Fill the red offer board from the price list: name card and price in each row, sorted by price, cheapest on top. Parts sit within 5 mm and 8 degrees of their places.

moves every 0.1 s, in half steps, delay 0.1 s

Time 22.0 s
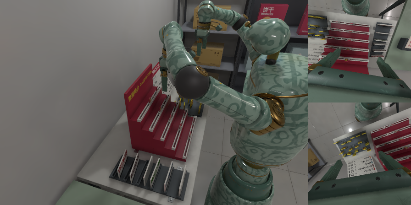C536 R563606518500600501455501411110e624575548 L511610433500600500455500411110e520568363

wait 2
R501500497498500501500
R499500494495498503500
R496502488493496504500e504504503 L502498499
R495504482489496506500e505502502
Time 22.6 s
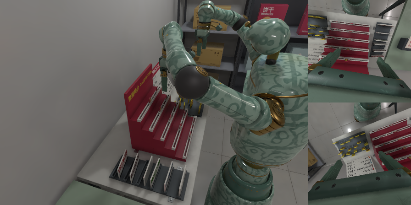C536 R563607517499600498456498410110e624575549 L510610433500600500455500411110e520568363

R495502478486496507500e509504504
R492502472481496510500e510508506
R489500467476496510500e511510508
R489498458473498512500e511512508
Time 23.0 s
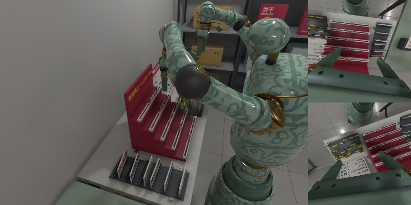C536 R561608511493599487459485410110e626576549 L511610433500600500455500411110e520568363

R487492450467500515500e514514509
R488484443461500516500e515518510
R486474439454504515500e515518510
R486464435449508515500e519518510
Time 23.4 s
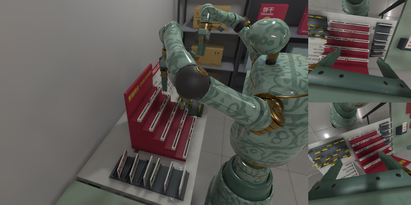C536 R558605500483591462462458417110e628579551 L511610433500600500455500411110e520568363

R487452432444510514500e522520511
R486438435437514513500e522522511
R484422443430520509500e522524511
R482410453426524505500e525520509
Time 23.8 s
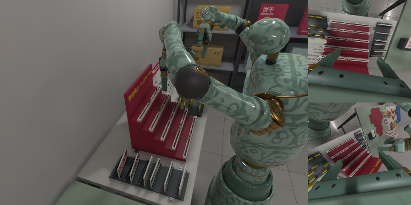C536 R555594486470565430462425447110e632583553 L511610433500600500455500411110e520568363

R479398468421528501500e525522509
R477390490417532496500e527524508
R473386514414534491500e530526509
R470392538411536486500e529526507
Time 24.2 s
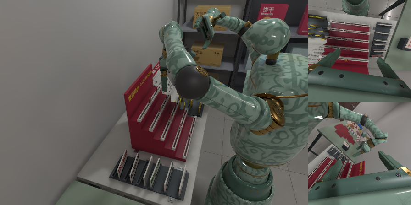C536 R550572481453518414455411506110e637587555 L511610433500600500455500411110e520568363

R466402563408540480500e533526507
R462420586407542474500e532524506
R463442605409542469500
R465470622410542466500
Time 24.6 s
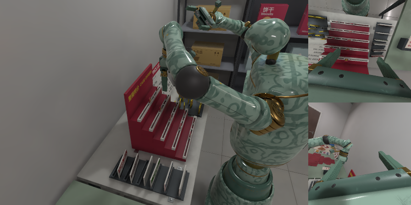C536 R542553496428475435455445571110e643592556 L511610433500600500455500411110e520568363

R470498631411542463500
R477526632413542460500e530524502
R487552626417540458500e527522499
R499580618422540455500e529520499
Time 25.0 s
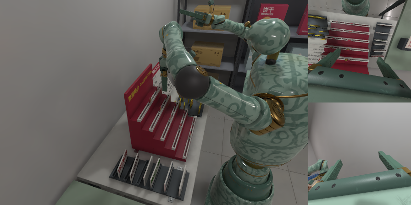C536 R536555523406471480476513596110e650596557 L511610433500600500455500411110e520568363

R510598605427540452500e526518498
R523610587432538452500
R536620569438536451500
R549620554445534452500
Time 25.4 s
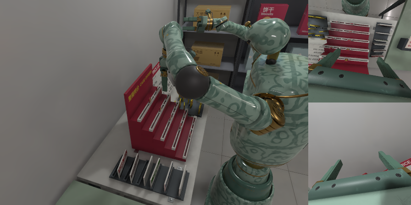C536 R539576545401504516515562577110e656601556 L511610433500600500455500411110e520568363

R557616536450530452500
R564610523457528453500
R567600512462524454500
R568590505469522458500
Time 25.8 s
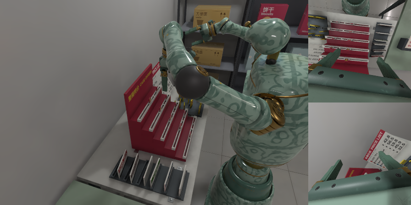C536 R552601552415544528553573545110e662603555 L511610433500600500455500411110e520568363

R569578498474518459500
R567568494479516464500
R562556492481512467500
R557546493484510470500
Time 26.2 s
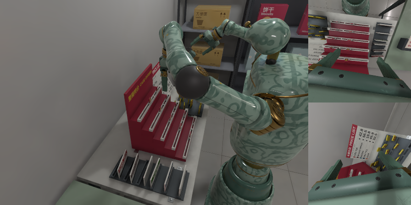C536 R566617552435570528576561523110e666605554 L511610433500600500455500411110e520568363

R550536492489508474500
R541526492492506480500
R533518494493504486500
R525514496494502489500
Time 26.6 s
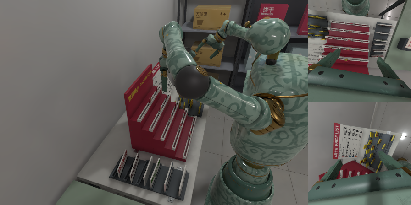C536 R576624550449583525586549514110e669606553 L511610433500600500455500411110e520568363

R514508497498502492500
R505502497
R502500499
hold
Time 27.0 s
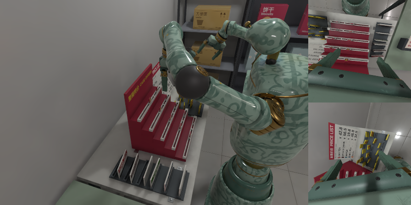C536 R579626550453585524588545512110e670607553 L511610433500600500455500411110e520568363

hold
hold
B502500501
B506500502
B512501504
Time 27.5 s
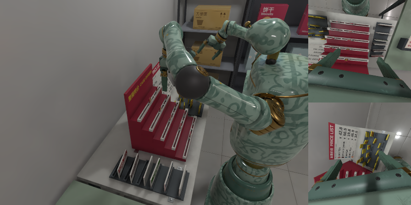C536 R579626550453585524588545512110e669607553 L510610433500600500455500411110e520568363

B518502506
B522502507
B523501508
B523501508
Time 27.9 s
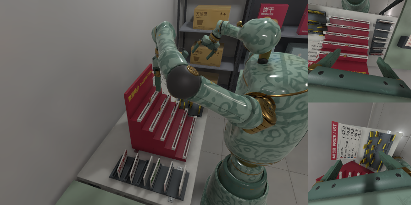C536 R568626552453585523588545514110e661607556 L502610434500600500457500410110e514568364

B521502507
B517502505
B511501504
hold
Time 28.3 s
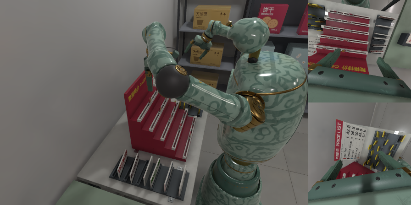C536 R558626554452585522588545515110e649607560 L494610435500600500459500409110e507568365

hold
hold
hold
hold
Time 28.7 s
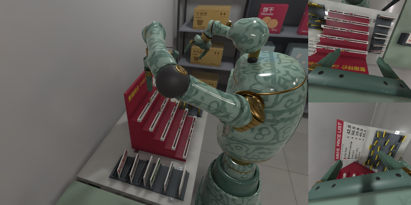C536 R558626554452585522588545516110e648607561 L494610434500600500459500409110e506568365

hold
hold
R502498499 L502498499
R502490499e502492499 L502490499e505486497
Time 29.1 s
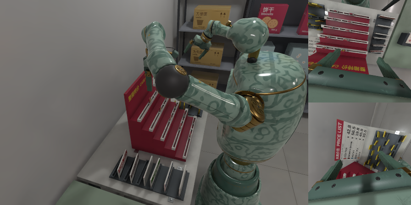C536 R558626554452585522588545516110e648607561 L494610435500600500459500409110e506568365

R502474499e504476498 L501474497501500502500e514466496
R504456498501500502500e502460499 L504456498e509462500
R503448496e499456498 L505446497e508460503
R501452497e497460499 L502452499e512456503
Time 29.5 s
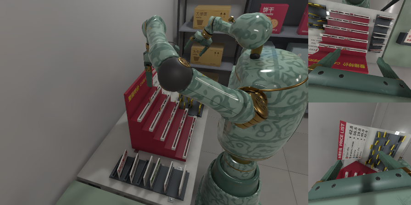C536 R558619554452585522587546516110e648602560 L495603434499600500459500409110e508563364

R500462500e497466499 L498464501e512456503
R501466502e497470499 L500468500e512456503
R500468500e496474500 L500466500e512456503
R500470500e496474500 L500470500499500498500e511458504
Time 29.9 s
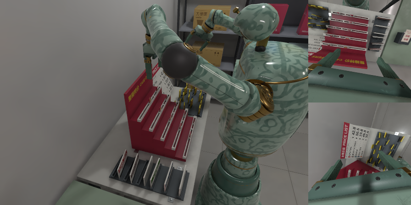C536 R558611554452585522588546516110e648594560 L494594434500600500459500409110e511553365

R498482501499500498500e500476500 L498482501e505466502
Re500488500 Le502484499
hold
hold
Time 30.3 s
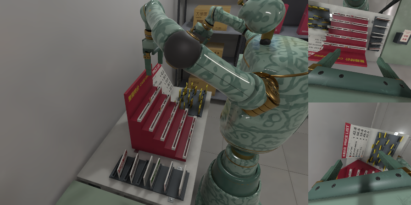C536 R558608554453585522588545516110e647589560 L494592435500600500459500409110e512546366

hold
L502498499
E501504
E503513
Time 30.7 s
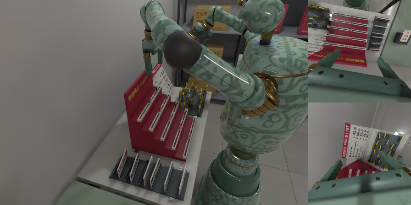C536 R558607554452585522588545516110e647590560 L494591435500600500459500409110e512547366

R500500500 E504519
E503516
hold
hold
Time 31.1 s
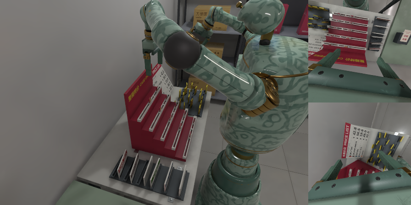C536 R558608554452585522588545516110e647590560 L494591435500600500459500409110e512547366

hold
hold
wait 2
R499508498502494495500 L499506494500510500500
R495522498503486488500 L496518486500524500500
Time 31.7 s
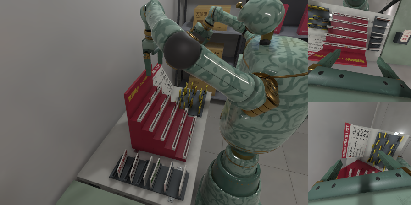C536 R558608554453585522588545516110e647590560 L494592434500600500458500409110e512547366

R488544497504472474500 L491538476499546498500
R483562492505458463500 L489554466501566497500
R481574491502448457500 L485566458501580497500
R479578492500444456500 L484570455500586496500
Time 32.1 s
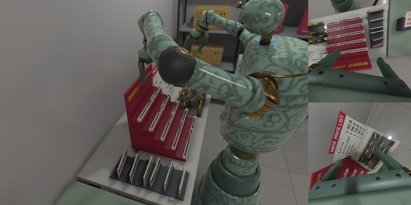C536 R555619553468594514589524539110e639593562 L492601429502600500426501432110e508555360

R481580493498442457500 L486570454500588496500
R481578493494440459500 L486570454503588497500
R481578493489440461500 L486572454503588497500
R481576493483440464500 L484572455502588495500
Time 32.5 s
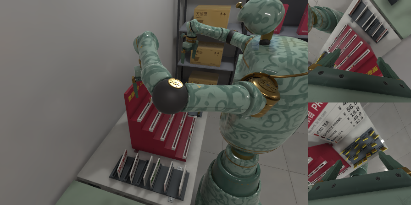C536 R551636552497600502567500574110e623601563 L489617419504600499400504492110e504572351

R481570493481444467500 L484570455502588495500
R484562494481452473500e438514484 L486570454503588497500
R489542496485466482500e458500490 L486572454505588496500
R494522496491480491500e475498494 L486570454505588496500
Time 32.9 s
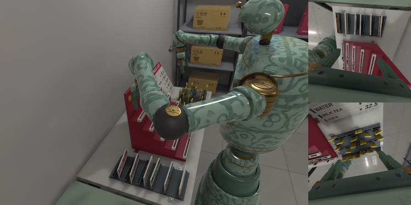C536 R547651551522597492533501594110e608606560 L485633409507600498417507555110e504587343

R499510498 L486570456506588495500
R500502500500498500500 L486570456506588495500
R502498499500500500500 L486572454506590495500
L484570455506588495500
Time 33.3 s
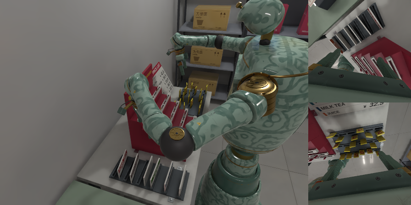C536 R546653550525596491527502596110e604606559 L482648399510599497469507595110e508600337

L485566458507582497500
L490558463507572497500
L492540473505552498500
L495524485504530498500
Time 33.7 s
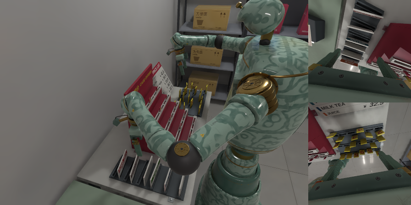C536 R546653550525596490527502596110e604606559 L479662390512599496525501597110e512610333

R501500502 L498510495502514499500
hold
hold
L502498499
hold
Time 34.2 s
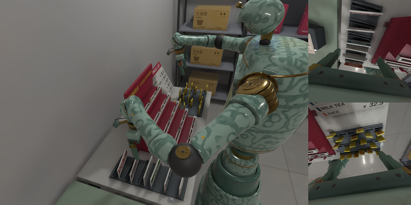C536 R546653550525596490528502596110e604606559 L479664389512599496535500594110e513612332

hold
hold
L502498499
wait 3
R503504501503508501460 L502504499498490501460
R504512505507520501460 L504510498497478503460
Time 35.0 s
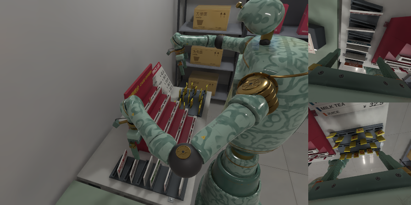C536 R546653550525596490528502596109e604606559 L479664389512599496534500594109e514612332

R506526508512540501460 L505520498496460506460
R508538514516556501460 L505530498496440506460
R510548517519570502461 L505538498496426506460
R510552517520578504500 L507542497497420508486
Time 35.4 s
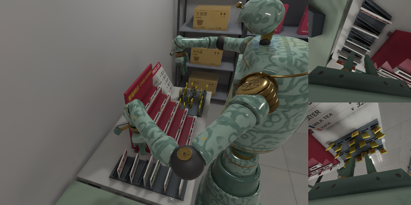C536 R548660553521598492558494581017e608608559 L480670388510599496498504600019e515612331

R510554517519580507500 L509542496495418509500
R511552519517582508500 L509542496497416508500
R511552519514582507500 L507542497499416507500
R511554519514580507500 L509542496499416507500
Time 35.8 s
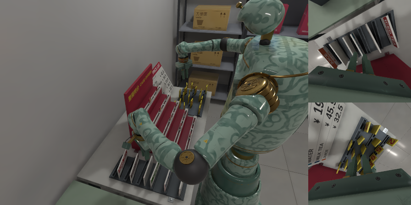C536 R550672557512599496594490532016e614611560 L481679388505600498440505580016e517614329

R511554519512580508500 L507538497501422506500
R513550518510580508500 L507534497500432504500
R512546517508576507500 L505524496501452502500
R508540514506566508500 L504512498501472502500
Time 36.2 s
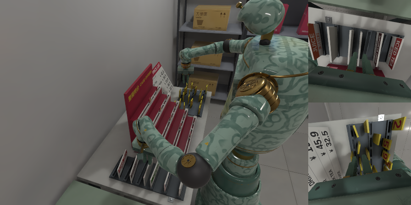C536 R552683561504600499596495472016e620614560 L483687387502600499407502538016e519616327

R505528511503546507500 L502504499501486502500
R504516505502526504500
R501506502501512502500 L499500498
R500502500
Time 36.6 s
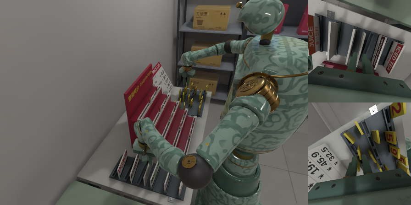C536 R553689563500600501583500445016e623615559 L483688387501600500404501529016e520617327

hold
hold
L501510502
L501520502
L503526501498502501500
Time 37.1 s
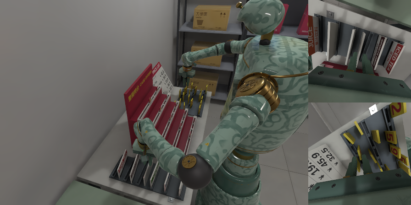C536 R553689563500600501583500444016e623615559 L483689387501600500404501529016e519617327

L502526499
L500520500500500500500
L500510500
L500504500
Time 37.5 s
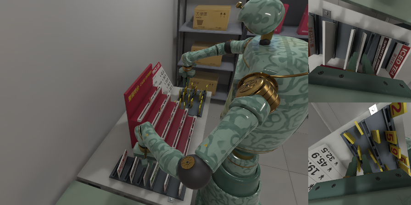C536 R553689563500600501583500444016e623615559 L483695387501600499404501530016e520620328

L500502500500500500484
hold
hold
hold
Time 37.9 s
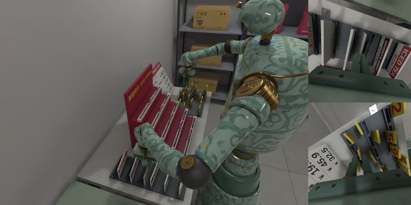C536 R553689563500600501583500444016e623615559 L483696387501600499404501530005e520620329

hold
L502494499
L502486499
L500464500500502500500
L500442504500508500500
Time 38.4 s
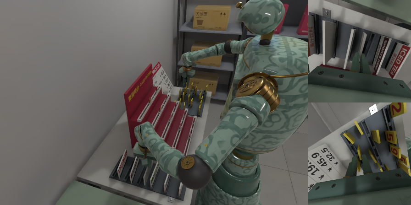C536 R553689563500600501583500444016e623615559 L483693387501600499405501530005e520619328

L500424513500526500500
L499414527501544502500
L500414539501564502500
L499418547498580501500
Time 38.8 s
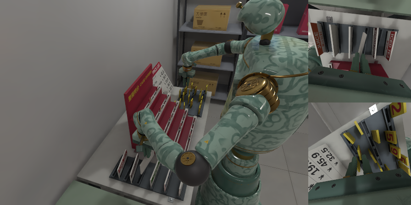C536 R553689563500600501583500444016e623615559 L483677391500600500414500552005e518614328

L497420552498586501500
L498420554499586503500
L497420552499586503500
L499420551499586503500
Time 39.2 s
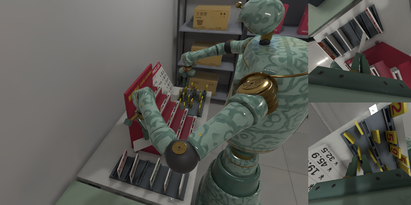C536 R553689563500600501583500444016e623615559 L482659402498600500463500593005e512611335

L499420551498586501500e470484551
L498422554498586501500
L498430554499586503500
L497442552499586503500
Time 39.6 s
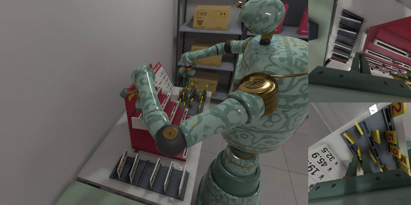C536 R553689563500600501583500444016e623615559 L481642414498600500527501596005e505607346

L497458552499586503500
L499474551499586503500e484492551
L499484551497586503500e487488548
L497486552497586503500e489490549
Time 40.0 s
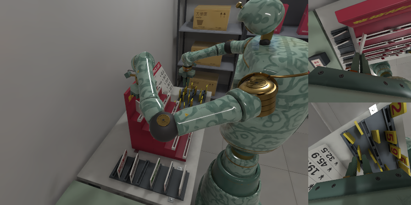C536 R553689563500600501583500444016e623615559 L481634425497600501580502560005e501604357

L498486554497586503500e492492550
R502500499 L499488551497586503500e493492547
L499488547497580503500e497498546
L498488543497572503500
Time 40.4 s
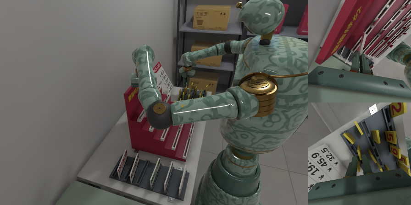C536 R553689563500600501583500444016e623615559 L480632436495600501600505500005e499601368

L499492531499552503500
L500496520501532502500
L502498508501516502500
hold
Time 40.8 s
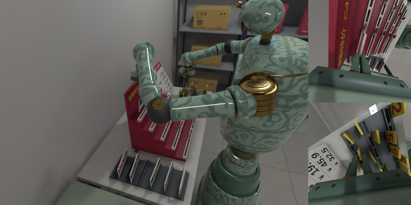C536 R553689563500600501583500444016e623615559 L480630443494600502594506466005e499603376

hold
hold
L499508498
L499520498498498501500
L501534497
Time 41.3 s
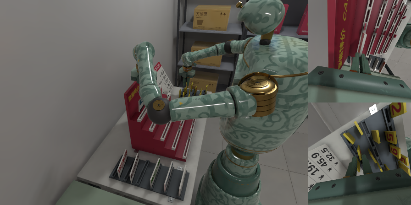C536 R553689563500600501583500444016e623615559 L480631443494600502594506465005e499604376

L501542497
L499538498
L500528500
L502520499
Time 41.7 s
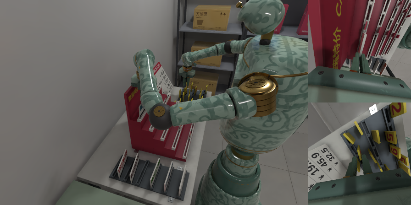C536 R553689563500600501583500444016e623615559 L480639442494600501594506466005e500610376

L502518499
L500514500
L500508500499500498500
hold
